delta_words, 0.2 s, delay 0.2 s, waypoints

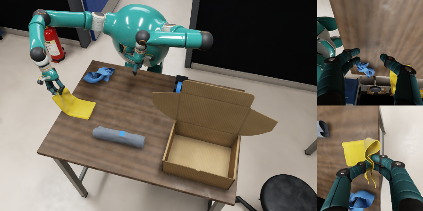R -530 1076 882, 23 93 -28, -92 30 25, 0, tips 0 -4 142, 12 10 146, -12 9 144. L -113 1012 1004, -18 98 9, -27 4 -96, 47, tips 0 32 146, 12 -31 147, -12 -31 147. Base. Camera 1184, 1 80 60, 100 -1 0

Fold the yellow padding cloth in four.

R right 12 near 3 tipaway 2 tipleft 7t500517490i500483492m500485493 L close 1t500500500i500500500m500500500 B500500500
